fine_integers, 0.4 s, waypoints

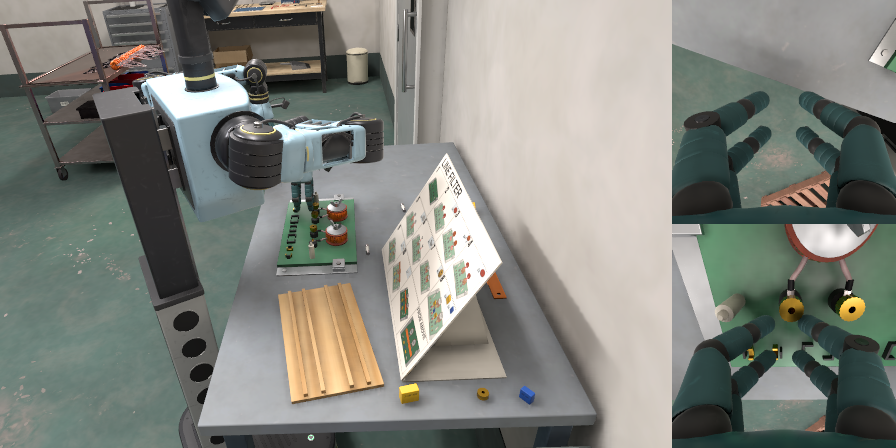R 304 140 47, 0 0 -100, -48 -88 0, 19, tips 19 -15 131, 19 20 133, -19 16 131, -19 -15 131. L 299 402 149, 0 0 -100, -16 -99 0, 25, tips 19 20 131, 19 -20 131, -19 -20 131, -19 20 131. Base. Camera -151 -980 713, 38 76 -53, 88 -47 -6
30440,14031,4723,30426,-7788,69,1898,1884,-1523,13097,1857,1996,13255,-1857,1576,13130,-1857,-1545,13123,29911,40210,14891,-31304,2501,76,2460,1862,2041,13142,1857,-2039,13099,-1857,-2010,13113,-1857,1996,13085,0,0,0

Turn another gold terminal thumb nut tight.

33068,11860,4679,30436,-7805,71,1385,1837,-1522,13093,1857,1471,13057,-1857,1595,13136,-1857,-1579,13133,29893,40280,14866,-31303,2499,70,2460,1866,2038,13145,1857,-2017,13095,-1857,-1976,13030,-1857,1973,13072,-19,30,12
